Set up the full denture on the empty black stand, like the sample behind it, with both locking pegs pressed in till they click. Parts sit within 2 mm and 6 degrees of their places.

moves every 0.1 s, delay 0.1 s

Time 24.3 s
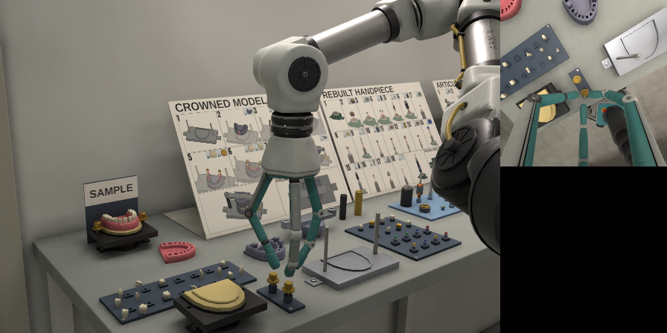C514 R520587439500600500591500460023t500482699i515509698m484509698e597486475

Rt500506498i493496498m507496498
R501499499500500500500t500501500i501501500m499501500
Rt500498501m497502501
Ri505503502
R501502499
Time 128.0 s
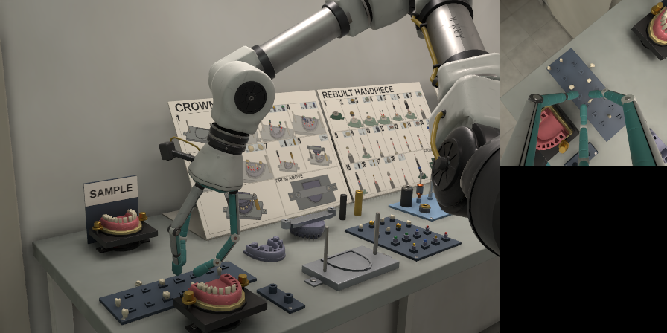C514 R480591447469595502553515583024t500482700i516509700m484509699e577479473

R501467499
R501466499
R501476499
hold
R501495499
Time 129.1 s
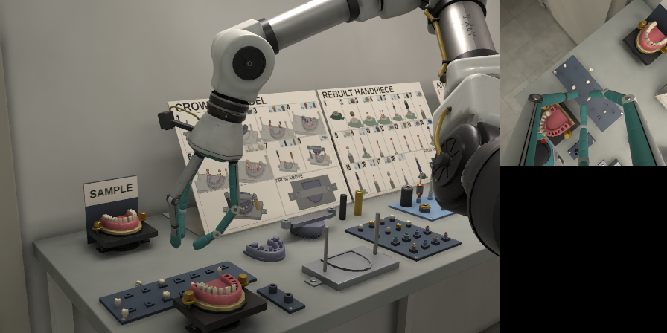C514 R480579447469595502553515583030t500479701i518511701m481511700e582477471

Rt500443500i556532499m449530500
Rt500451494i545526494m455526494
Rt500471494
Rt500487497m489506497
hold
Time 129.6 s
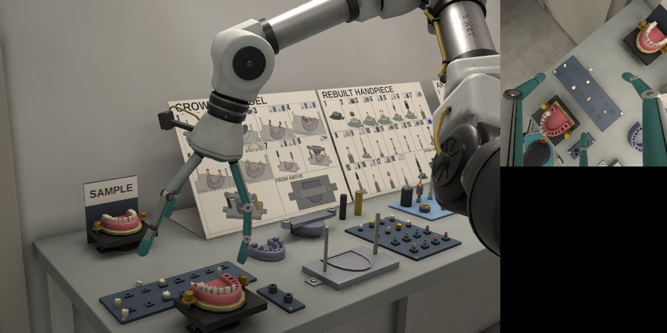C514 R480579447469595502553515583175t500406699i582547700m418547700e582477471

hold
R501498499497504496500t500507500i495497500m506497500
R501498500495508491500t500513500i490495500m511494500
R501498501493511487500t500512500i490494500m510494500e478499501
R501499502492512486500t500512500i490495500m510494500
R502498502493513486500t500512500i490494500m510494500
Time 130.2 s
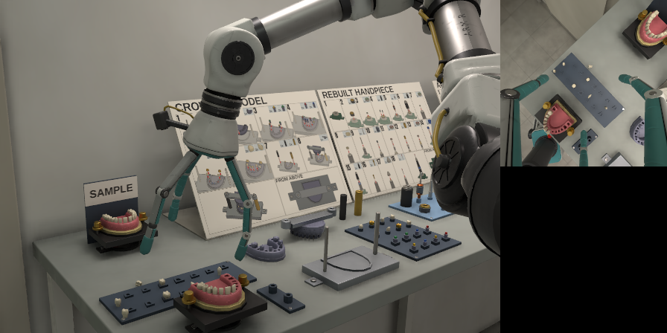C514 R481579447477597499560515579156t500416699i573542700m427542700e578477471

R502498502493513486500t500512500i490494500m510494500
R502499502494513485500t500512500i490494500m510494500
R502499501494513485500t500512500i490494500m510494500
R502499502495513485500t500512500i490494500m510494500
R502498502496513485500t500512500i490494500m510494500
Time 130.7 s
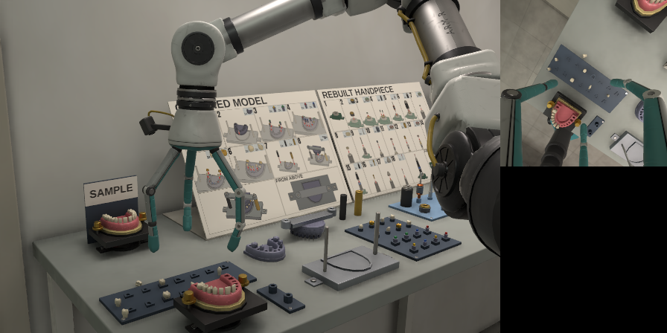C514 R483579448497600492576507564117t500436699i557533700m443533700e568476470

R502499502497513485500t500512500i490494500m510494500
R502499501497513485500t500512500i490494500m510494500
R502499501497513485500t500512493i490494500m510494499
R502499502498512485500t500512482i490494490m510494489
R502499501499509489500t500512471i489494480m510494479e478508500
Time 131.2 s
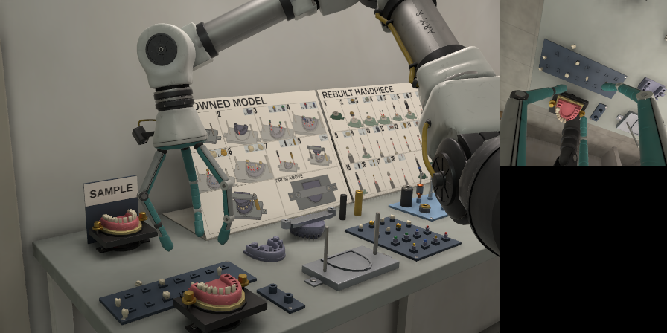C514 R484579449517597485587492549078t500457698i541523700m460523699e556475468

R501499500t500511477i490494470m510494471
Rt500511488i491495479m509495480
Rt500510497i492495489m509495490
Rt500511499i492496498m508496498
Rt500505500i491495500m509495500
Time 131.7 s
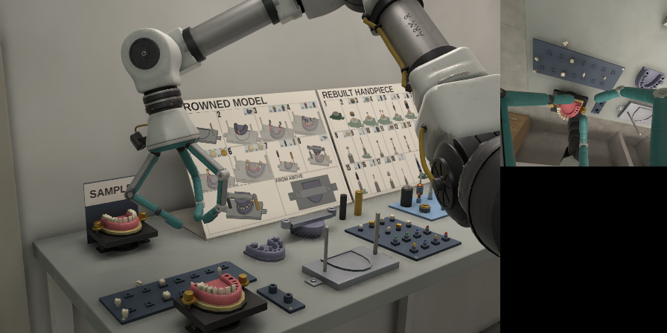C514 R485579449525595482589484542037t500477668i523513668m478513668e551477467

Rt500504500i496498500m504498500
Rt500501500i499500500m500499500
Rt500505498i497498498m503498498
Rt500501500i499500500m501500500
Rt500502499i496498498m504498498
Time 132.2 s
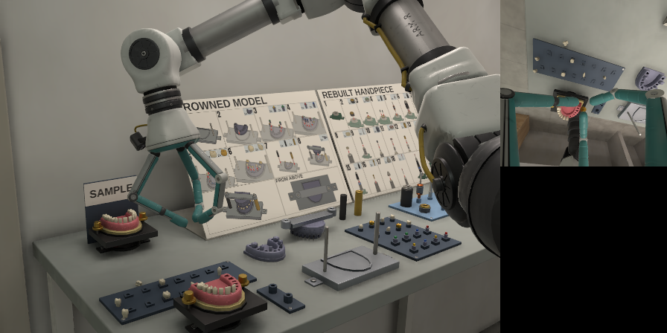C514 R485579449525595482589484542021t500485667i515509667m485508667e551477467

Rt500498501i500500501m500500501
hold
Ri501500501
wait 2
R502509499
R502523499
R502536499
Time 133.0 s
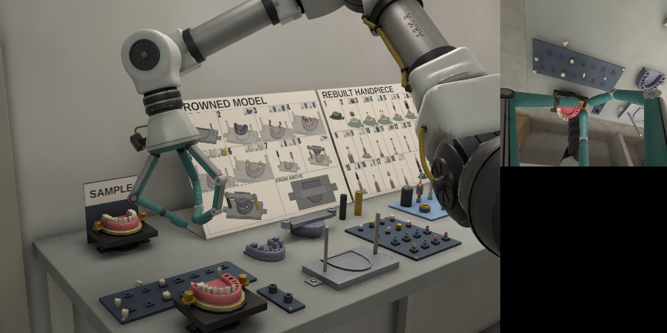C514 R485580449525595482589484542018t500485667i514508667m487508667e551477467

R501542499
R501543499e483519508
R501542499e483519508
R501532500e486515506
R501518499
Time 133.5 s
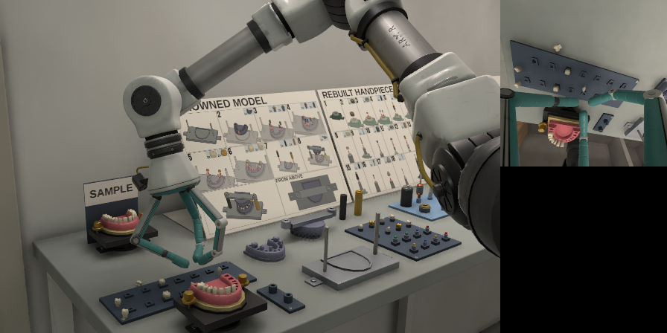C514 R485598449526595482589484542018t500485667i514508667m487508667e545483470

hold
hold
hold
hold
R501502500502500504500i499500500
R501505500505500507500t500503498i496498498m504498498
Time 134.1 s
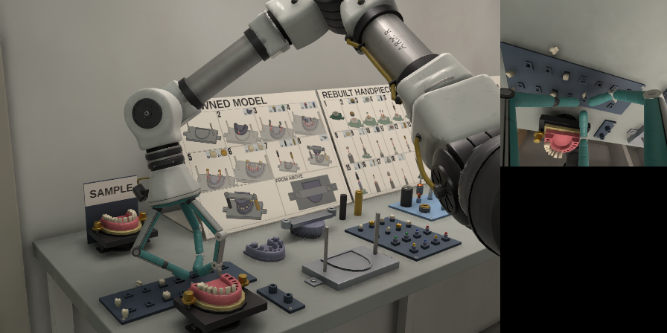C514 R485601449525595482589484542018t500485667i514508667m487508667e544485471

R501507500507500510500t500502500i498499500m502499500
R501507500507500510500t500503499i497498499m503498499
R501508500505500508500t500500501i501500501m499500501
R501508500
R501507500t500499501
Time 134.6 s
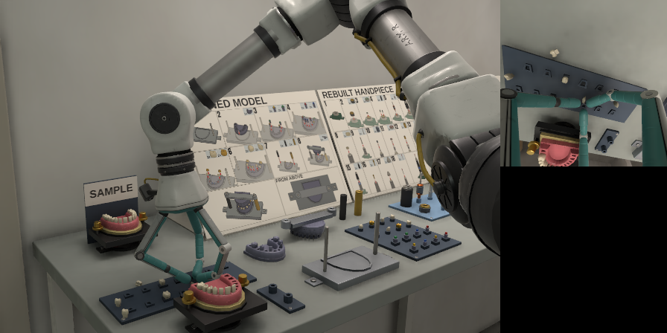C514 R484605450514598490591491541012t500487666i511506667m489506667e548482471

R500504499
R501502499
hold
Rt500499501
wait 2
Rt500504501i496498500m504498500
hold
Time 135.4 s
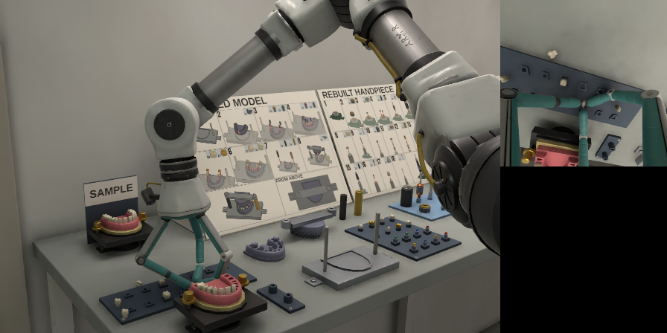C514 R484607450512599490591493541014t500487667i512506667m488506667e548483471

Rt500504500i496498500m504498500
Rt500504500i496498500m504498500
Rt500500501i500500501m504498501
Ri500499500m500500501
Rt500502499i497498498m502499499
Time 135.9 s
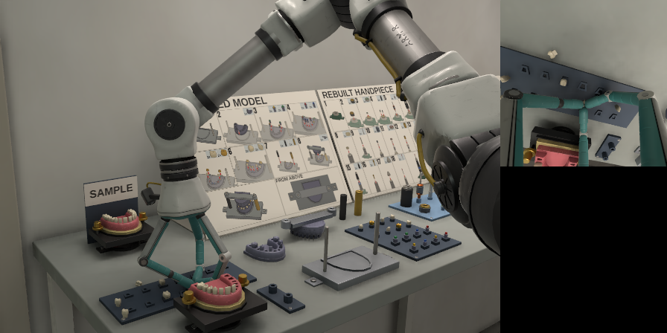C514 R484607450512599490591493541004t500492667i508505668m493504667e548483471

hold
hold
Rt500502499i497497498
hold
hold
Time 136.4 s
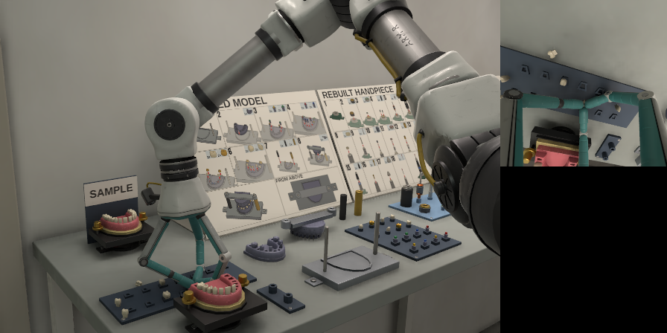C514 R484607450512599490591493541003t500493667i507505668m493504666e548483471

R501497499
R501493499
R501486499
R499481498
R490481495500501500500
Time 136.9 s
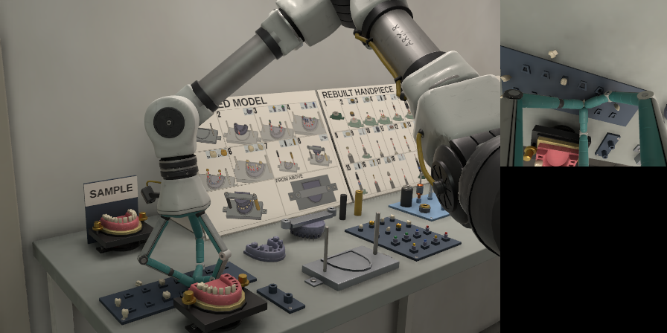C514 R484605450513599490591492541003t500493667i507505668m494504667e548482471

R480486492501503500500
R470492489501505500500
R464496487500505500500
R461498486500506500500e463506486
R460499486500506500500
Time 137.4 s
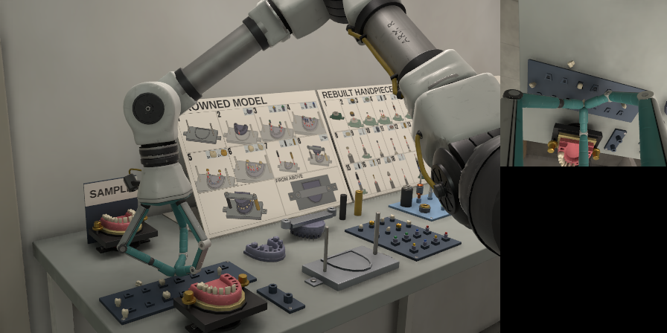C514 R475600447512599490593492537003t500493667i507505668m494504667e542481467

R462500486500506501500e466512489
R466502487500505501500e472518496
R477508490500504501500e479519501
R487513494e483517502
R496511497e490511502
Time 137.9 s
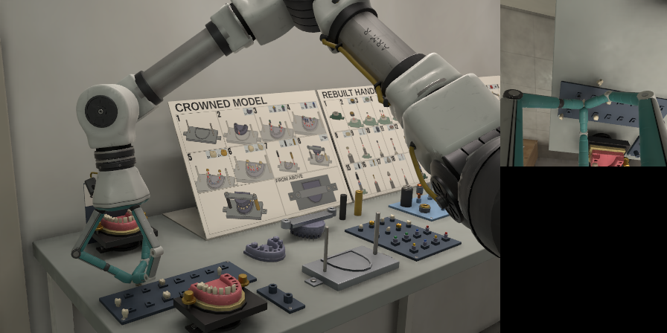C514 R460601442512599490595492530003t500493667i507505668m494504667e529485463

hold
hold
hold
hold
R502499499500502501500
R503500498500504501500
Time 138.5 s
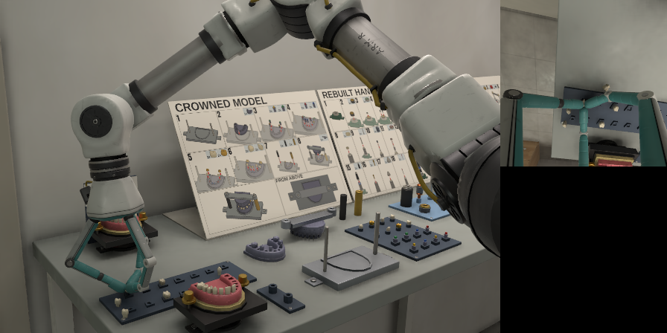C514 R458605441512599489595492529003t500493667i507505668m494504667e527487463

R503501498
R502501498500502500500
hold
hold
hold
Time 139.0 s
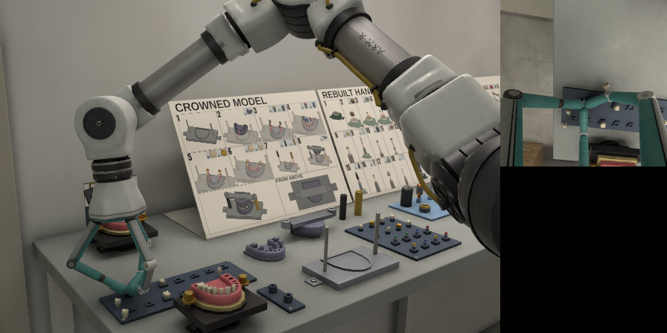C514 R459605441511599489596492525003t500493667i507505668m494504667e528487463

Ri498498499
Rt500501500i499499500m500499500
Rt500499500i501500500m499500500
Rt500498500i501501500m499501500
Rt500497500i502501500m498502500
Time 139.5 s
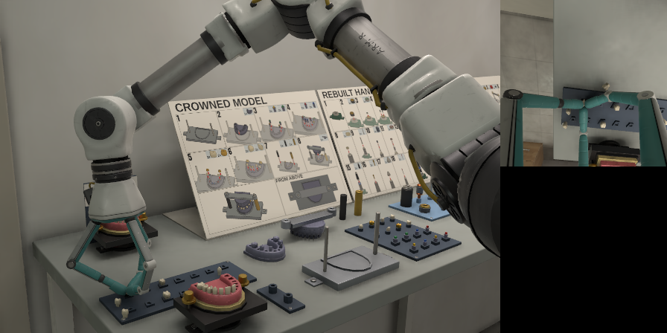C514 R459605441511599489596492525003t500492667i508505668m493503667e528487463

Rt500494500i505503500m495503500
Rm495503500
Rm496502501
Rt500499501
hold
Rt500499500
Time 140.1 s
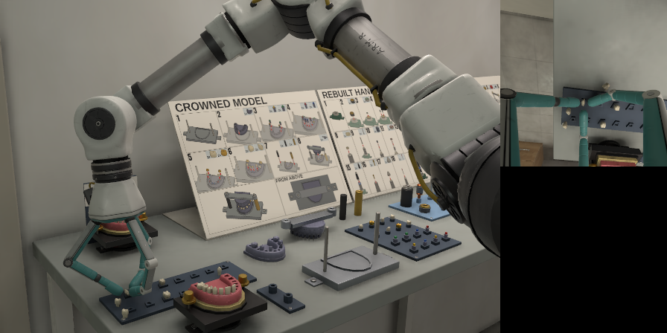C514 R459605441511599489596492525017t500485668i513508668m487507668e528487463

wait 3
R501486499
R501473499
R501462499
R502460499e512494503
R501460499e512498506
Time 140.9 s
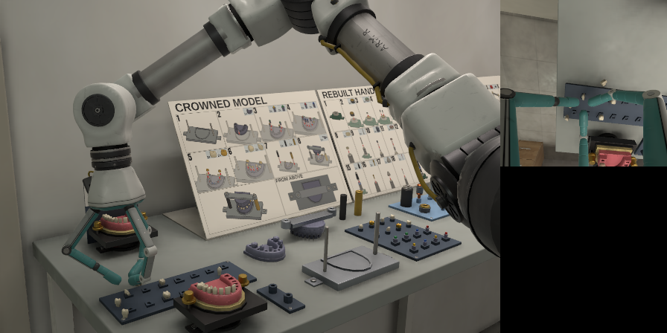C514 R459599441510599489596493525017t500485667i513508668m487507668e530484463

R501460499e511499506
R501459500e509495501
R501461499
R501472499
R501484499
